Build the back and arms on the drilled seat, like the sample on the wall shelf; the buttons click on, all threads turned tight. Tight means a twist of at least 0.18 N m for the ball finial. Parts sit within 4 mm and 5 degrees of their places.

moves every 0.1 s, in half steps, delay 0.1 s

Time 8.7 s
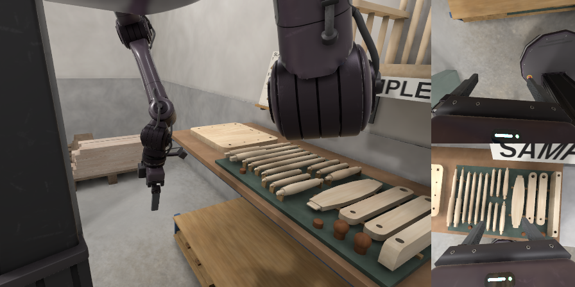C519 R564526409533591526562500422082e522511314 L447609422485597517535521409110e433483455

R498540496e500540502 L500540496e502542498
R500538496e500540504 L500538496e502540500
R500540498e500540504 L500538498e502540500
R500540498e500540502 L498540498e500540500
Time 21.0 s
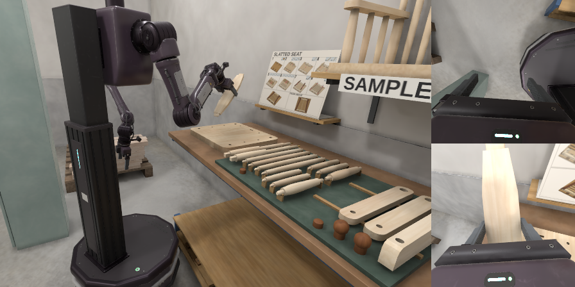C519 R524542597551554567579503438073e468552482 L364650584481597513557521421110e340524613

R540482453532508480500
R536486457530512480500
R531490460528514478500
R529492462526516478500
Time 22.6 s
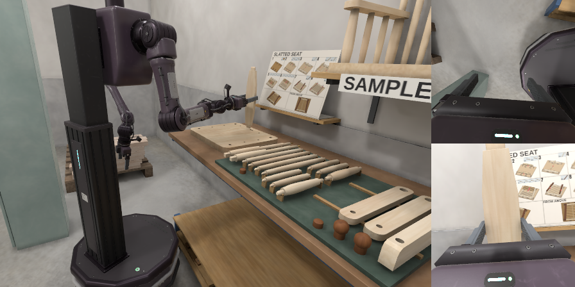C519 R551544579585481550551500414073e460554477 L364650584481597513557521421110e340524613

R515504507
hold
hold
hold
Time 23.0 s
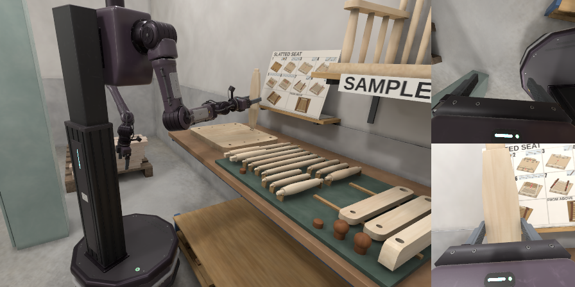C519 R554546581585481550551500414073e461554479 L364650584481597513557522421110e340524613

hold
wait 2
R500500498
R500504498
R498506500502498500500
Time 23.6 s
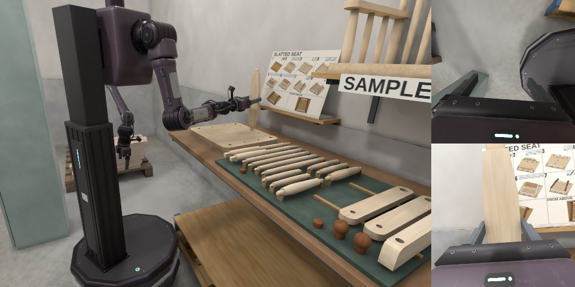C519 R554546580585481550551500414073e461554479 L364650584481597513557522421110e340524613

R498508500
R500510498
R500510498
R498508498
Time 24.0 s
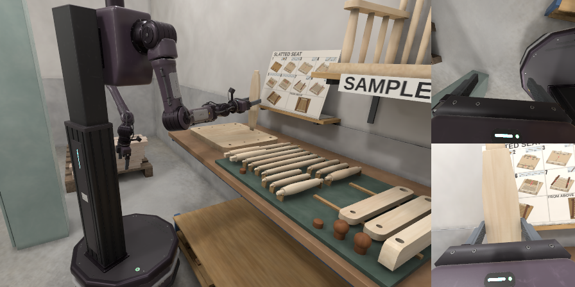C519 R554548581584481551552501414073e460554479 L364650584481597513557521421110e340524613

R498510498
R498510500
R498508500
R498508498
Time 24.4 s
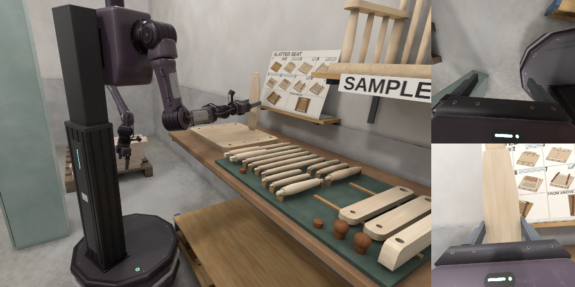C519 R554551581584481551551500414073e460554479 L364650584481597513557522421110e340524613

R498508498
R498508498
R500506500
R500498498
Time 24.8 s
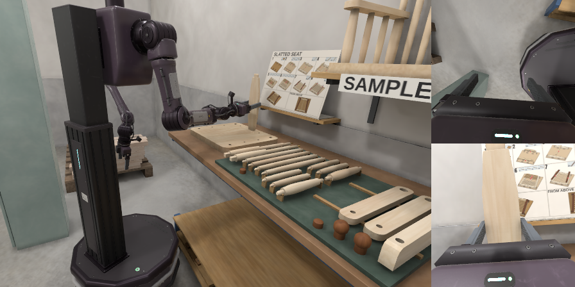C519 R554552580584481550551500414073e460554480 L364650584481597513557522421110e340524613

R500498500
hold
hold
hold
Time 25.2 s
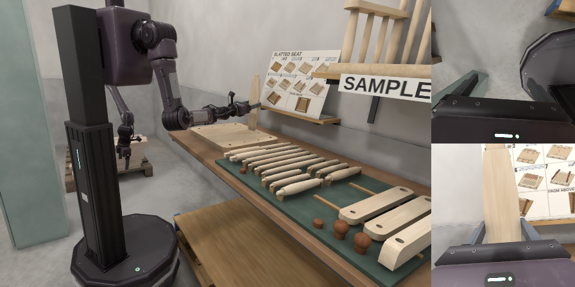C519 R554552581584481551552500414073e460554480 L364650584481597513557521421110e340524613

hold
R498498498502500500511
hold
R500500500
hold
R500498498
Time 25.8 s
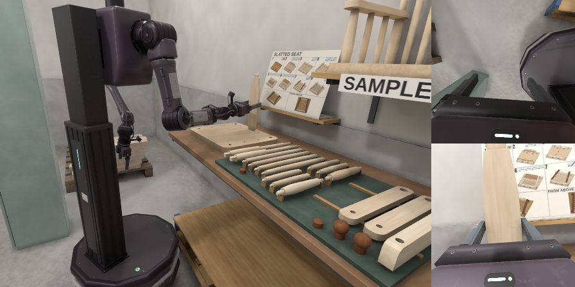C519 R554552581584481551552501414084e460554480 L364650584481597513557521421110e340524613

R489496489
R472496480
R454496470498500500500
R447494464498500502500
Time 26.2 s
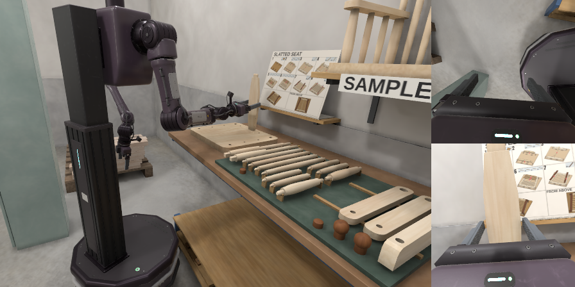C519 R550552578584481550551501414084e456554475 L364650584481597513557521421110e340524613

R453494462498502506500
R466496467495502508500
R480500472491504513500
R492504471486506519500
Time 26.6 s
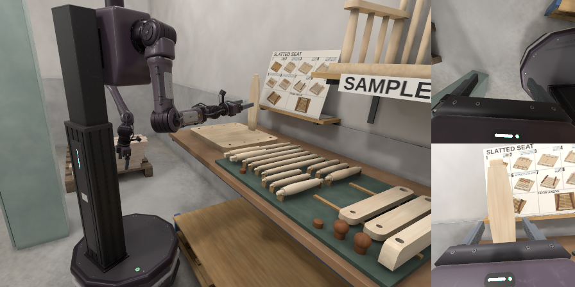C519 R541551571586487550551500414084e451553467 L364650584481597513557522421110e340524613

R496504470484506525500
R497504466484508529500
R497506460482508529500
R499510458482508529500
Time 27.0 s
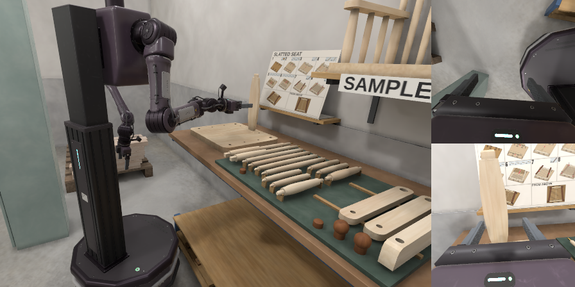C519 R540552564588510546546499411084e447552464 L364650584481597513557522421110e340524613

R504510454482508531500
R506512450482508531500
R508514446482508531500e506498496
R508516444484508531500e512500499
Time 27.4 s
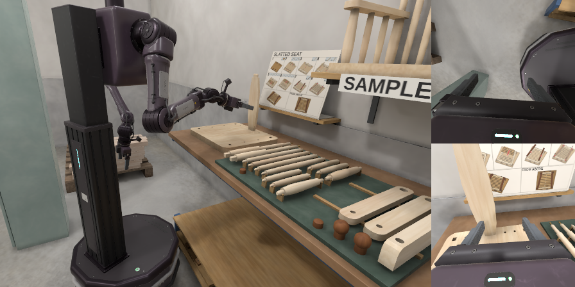C519 R541555554585536537541496409084e447552463 L364650584481597513557521421110e340524613

R511516443484508531500e512502503
R511518441482508531500
R511518439482508531500
R513520435484508531500
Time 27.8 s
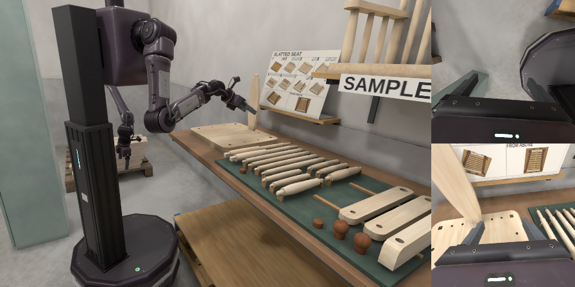C519 R543559542576559526537493407084e449552463 L364650584481597513557521421110e340524613

R515522433484508531500
R516528431485506533500
R516530427487502533500
R514536423487500533500
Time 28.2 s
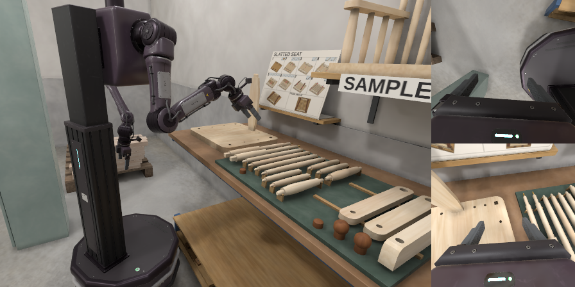C519 R547565527560579515535491407084e447555473 L364650584481597513557522421110e340524613

R516540421489496533500
R516544419491494533500
R514546425493492532500
R514544429496490530500
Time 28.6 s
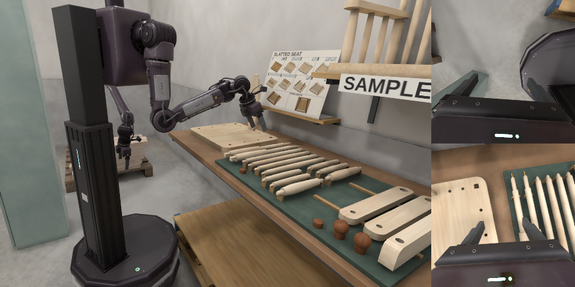C519 R550574510538592511541494409084e449556487 L364650584481597513557521421110e340524613

R511536443498490524500
R509524461499492516500
R504514476499496508500
R501504490498498502500
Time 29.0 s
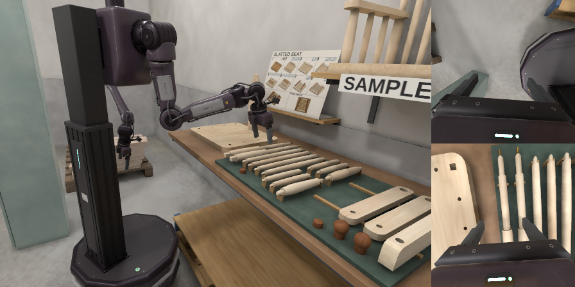C519 R552581500521597512547501412084e455555492 L364650584481597513557522421110e340524613

hold
hold
R498498498
hold
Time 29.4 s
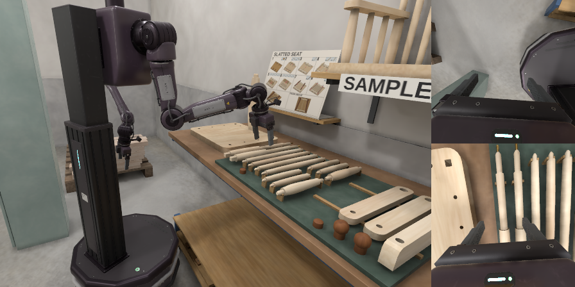C519 R552582499521597511548500412084e455555491 L364650584481597513557522421110e340524613

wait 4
R498500500
hold
hold
R498498500500500500460
R498498500500500500460
R500498500500500500460
hold
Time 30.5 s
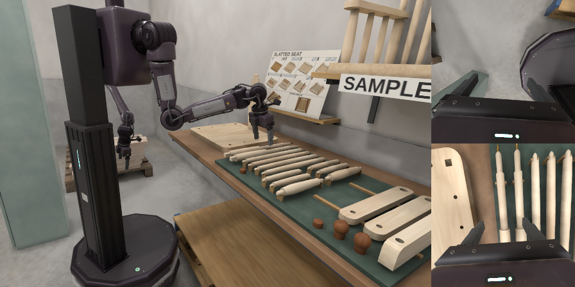C519 R552582499521597511548500412084e455555491 L364650584481597513557522421110e340524613

hold
R498498498502500500461
hold
hold
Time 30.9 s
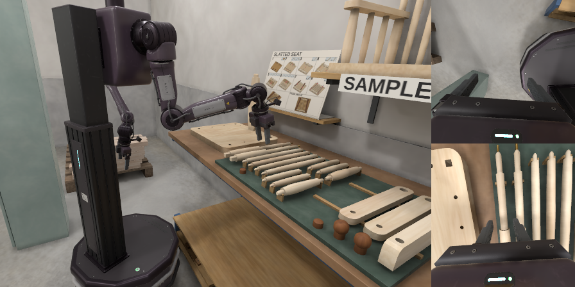C519 R552582499521597512548501412044e455555491 L364650584481597513557522421110e340524613

hold
hold
hold
R498508498
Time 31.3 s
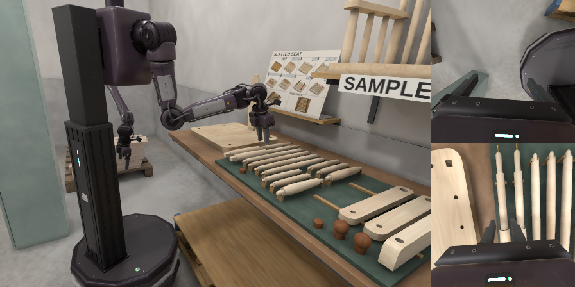C519 R552582499521597512548501412032e455555491 L364650584481597513557522421110e340524613

R494524498
R494534498
R496536498
R498532500
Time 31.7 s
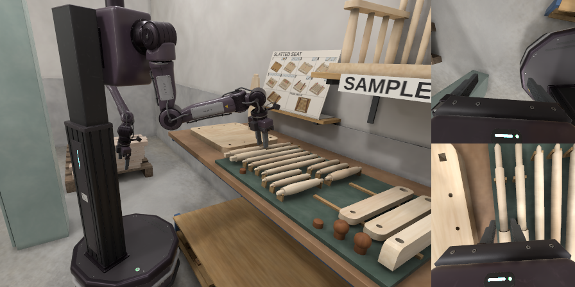C519 R551588499521597512548501412032e453555493 L364650584481597513557522421110e340524613

R498528500
R498520498
hold
hold
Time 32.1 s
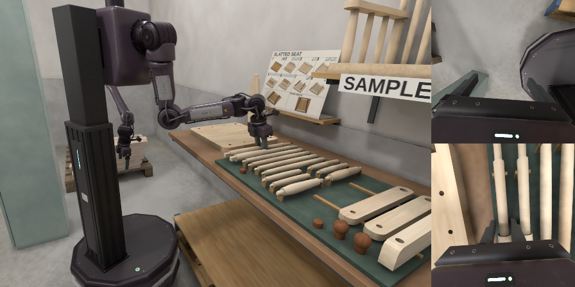C519 R551593499521597512548501412032e451555495 L364650584481597513557522421110e340524613

R498498500500500500468
hold
hold
hold
hold
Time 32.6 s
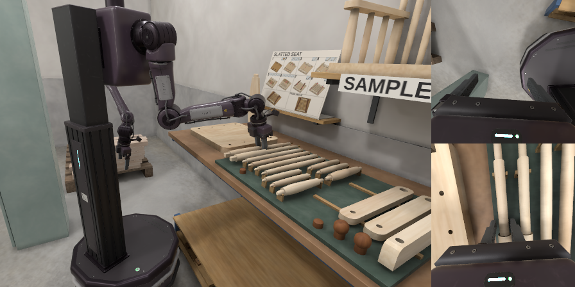C519 R551593498521597512548500412019e451555494 L364650584481597513557522421110e340524613

R498498502500500500500
hold
R498486502
R498466502
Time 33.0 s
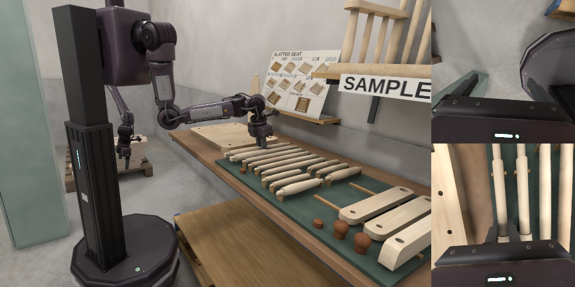C519 R551592499521597512548500412019e452555494 L364650584481597513557522421110e340524613

R500444502500502498500
R500434506502504496500
R499436516505506490500
R502446526507510487500
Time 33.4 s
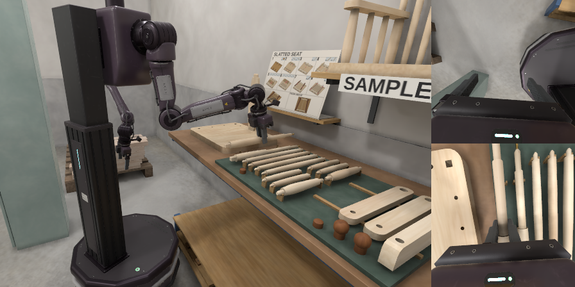C519 R552579501525596513545500411019e453555491 L364650584481597513557522421110e340524613

R503452536510514481500
R505450543510518477500
R502446550510518473500
R500442552512518471500
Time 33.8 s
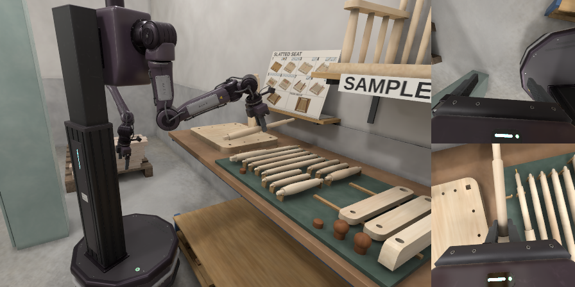C519 R553568510543589515533499406019e449556490 L364650584481597513557522421110e340524613

R493442558513514469500
R489440565511508467500
R482442571511502465500
R476444572513496465500e505492442
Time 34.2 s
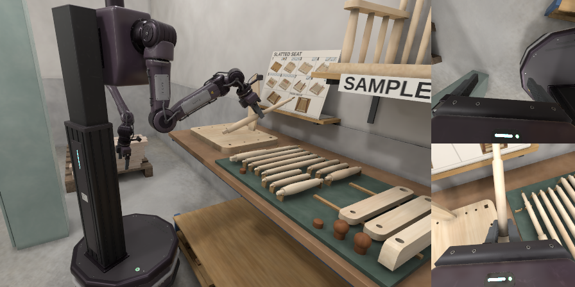C519 R551556525565574518526500403019e447555475 L364650584481597513557522421110e340524613

R468448574515490467500e505492456
R464452577513488469500e513492461
R460454577513486469500e508492473
R460454575514484471500e495496488
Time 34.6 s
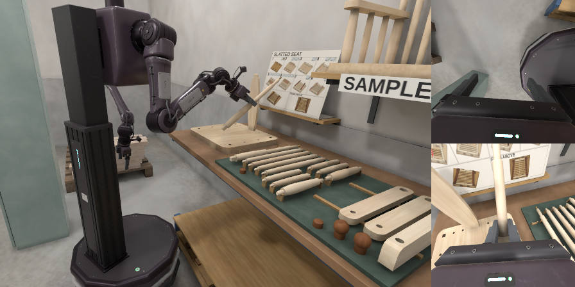C519 R543545542579553530534502406019e449553467 L364650584481597513557522421110e340524613

R458458577516484471500e490500497
R459462581516484471500
R461466585516484469500
R463470587516486469500
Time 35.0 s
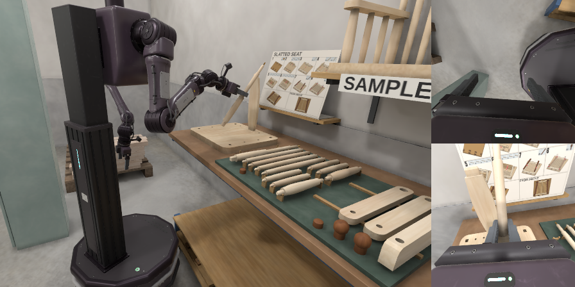C519 R535537560584531545546504411019e447553467 L364650584481597513557521421110e340524613

R465476591516490469500
R468482596518490469500
R474490600516492469500
R480498599516496471500
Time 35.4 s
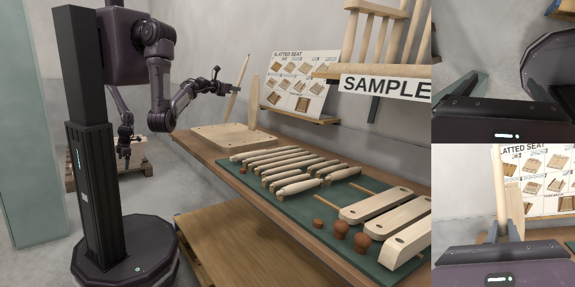C519 R528533581585504553553503415019e448555477 L364650584481597513557521421110e340524613

R484504597514498471500
R485506593514498473500
R493508584512498477500
R506510571509498483500
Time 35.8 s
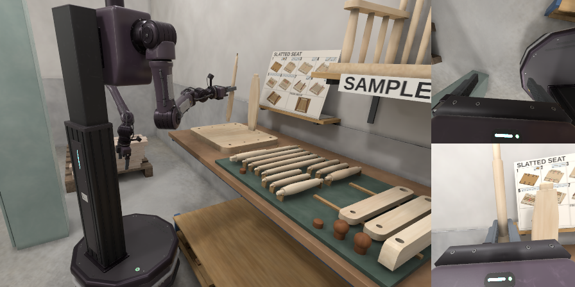C519 R526535603583482553554501416019e450555493 L364650585481597513557521421110e340524613

R520512554505498490500
R533514539502500494500
R536512527
R532510521
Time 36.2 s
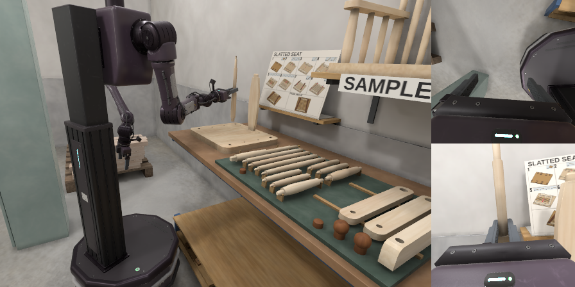C519 R532538613581475553554500416019e454553504 L364650584481597513557521421110e340524613

R523506512
hold
hold
hold
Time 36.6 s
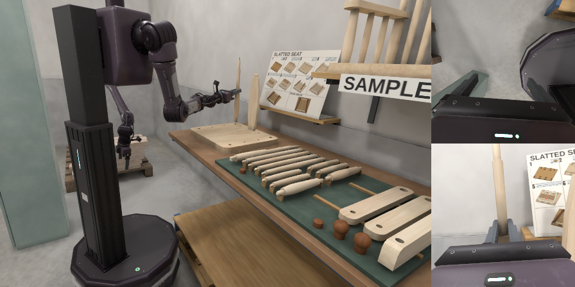C519 R535539615581476553554500416019e456552506 L364650584481597513557521421110e340524613

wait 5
R500498496
hold
hold
R500498496
R502500496
R502506496
R502508494
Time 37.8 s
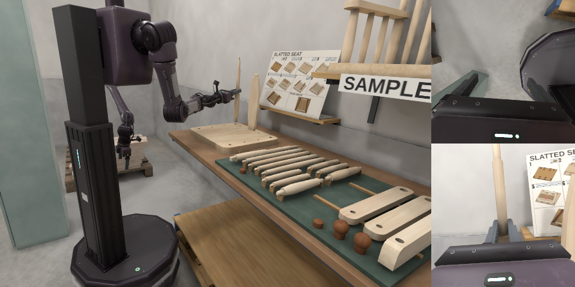C519 R535540614581476553554500416019e456552506 L364650584481597513557521421110e340524613

R500508494
R500510496
R500510498
R500508498
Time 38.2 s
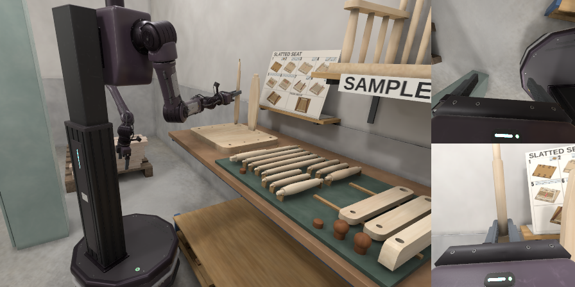C519 R535542614581476553554500416019e455552505 L364650584481597513557521421110e340524613

R500508496
R500512496
R500510498
R500510498
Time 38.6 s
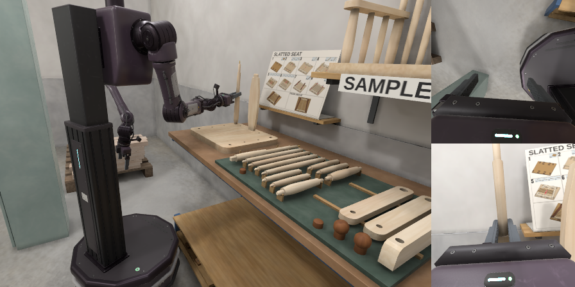C519 R535545614581476553555500416019e455552506 L364650584481597513557521421110e340524613

R500508496
R500508496
R500510496498500500500
R500510498
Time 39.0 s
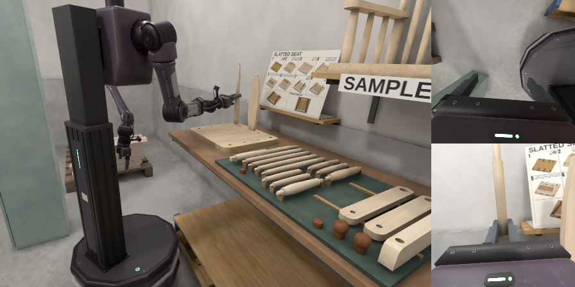C519 R535547614581476553555500416019e455552506 L364650584481597513557521421110e340524613

R500510496
R500504496
hold
hold
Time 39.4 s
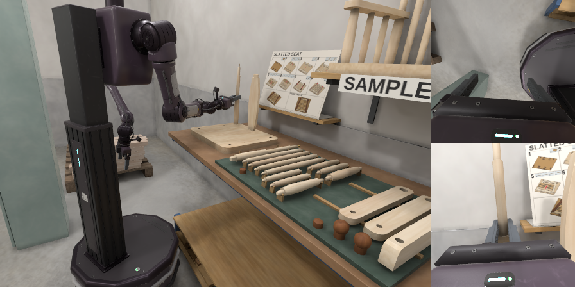C519 R535548614581476553555500416019e455552506 L364650584482597513557521421110e340524613

R500504496500500500513
R500504496
hold
hold
hold
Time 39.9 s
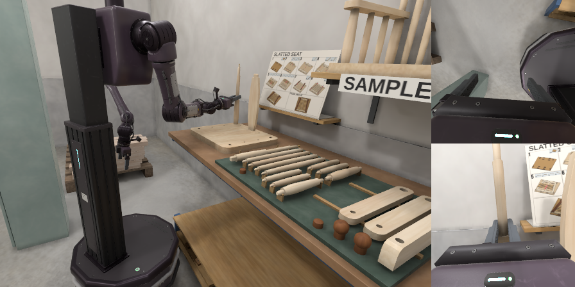C519 R535549614581476553555500416027e455552506 L364650584481597513557521421110e340524613

hold
R489496491
R472494480
R459492467
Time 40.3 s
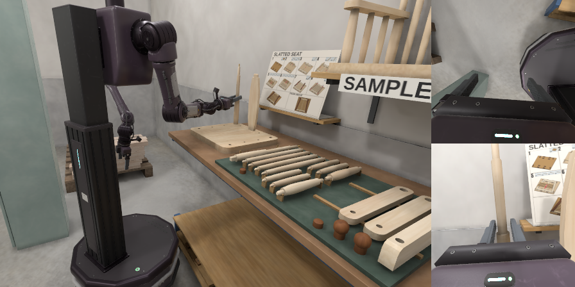C519 R534549613581476553555500416032e453553504 L364650584481597513557521421110e340524613

R453490458500500502500e484512455
R462494451496500504500
R482502448491502507500
R507510440489504513500
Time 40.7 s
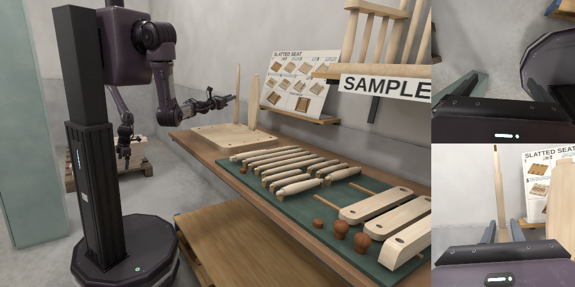C519 R525548604582479554555499416032e450555492 L364650584481597513557521421110e340524613

R528516430484504519500
R539520419480506524500
R543520411478508526500
R544520407478508528500
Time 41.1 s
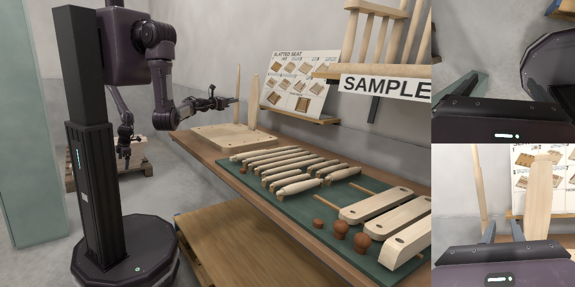C519 R531552588586499552552496414032e449555479 L364650584481597513557521421110e340524613

R542516407478510530500
R538512407480512530500
R535510409482514531500
R531508408484516531500
